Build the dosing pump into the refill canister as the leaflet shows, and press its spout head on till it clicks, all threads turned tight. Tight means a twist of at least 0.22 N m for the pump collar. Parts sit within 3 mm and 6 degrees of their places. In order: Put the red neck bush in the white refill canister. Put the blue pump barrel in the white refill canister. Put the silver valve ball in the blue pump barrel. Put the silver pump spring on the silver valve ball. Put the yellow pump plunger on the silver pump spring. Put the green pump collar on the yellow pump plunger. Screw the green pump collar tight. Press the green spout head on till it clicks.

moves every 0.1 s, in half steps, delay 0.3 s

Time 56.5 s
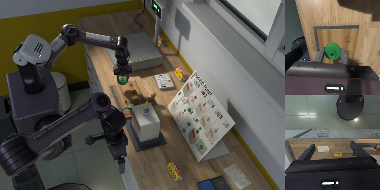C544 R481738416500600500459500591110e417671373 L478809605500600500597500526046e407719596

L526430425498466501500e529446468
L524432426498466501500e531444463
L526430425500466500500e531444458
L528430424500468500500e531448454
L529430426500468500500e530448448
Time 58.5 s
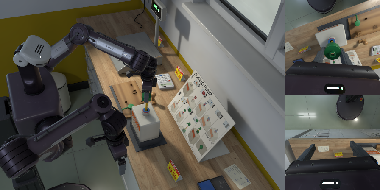C544 R481739415500600500459500591110e417671373 L512758518500600500504500600046e437680540

hold
hold
hold
hold
L495500504
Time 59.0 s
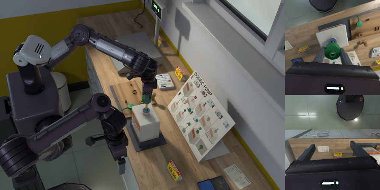C544 R481738415500600500459500591110e417671373 L512759517500600500502500600046e437681539

hold
hold
L496498502
hold
L496506502
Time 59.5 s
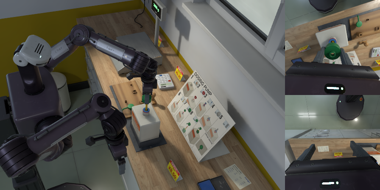C544 R481738415500600500459500591110e417671373 L512759518500600500502500600046e437681539

L496522502
L495530503
L496530502
L496524502
L496514502
L496506502
L496506500
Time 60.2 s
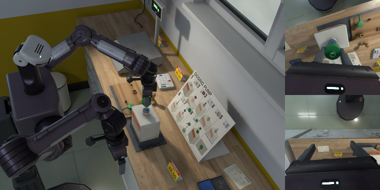C544 R481738415500600500459500591110e417671373 L512765518500600500502500600046e439684541

L496506500
hold
hold
hold
L495514503500500491500
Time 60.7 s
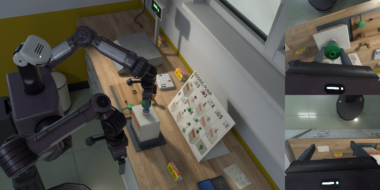C544 R481738415500600500459500591110e417671373 L512768518500600500502500600046e440685542

L493530503499500485500
L492534502498500483500
L494530501499500485500
L496522500
L497514499
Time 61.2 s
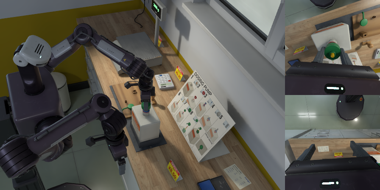C544 R481738415500600500459500591110e417671373 L512773518507600500502500600046e438686548

L499508498
L502504499
L499502503500500504500
L497502504499500512500
L496502502499500516500
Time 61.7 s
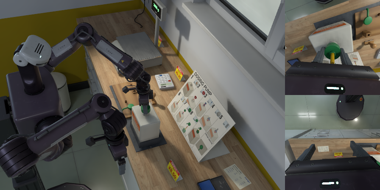C544 R481738415500600500459500591110e417671373 L512778518512599500502500600046e438689553

L496502500501500515500
hold
L496498500501500502500
hold
hold
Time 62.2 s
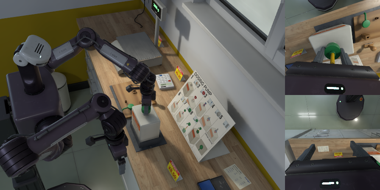C544 R481739415500600500459500591110e417671373 L512779518501600500502500600046e442691546

L496502502500500500505
L496504502500508500500
L496502500500544500500e497488486
L496500500500584500500
L496500502500602500500
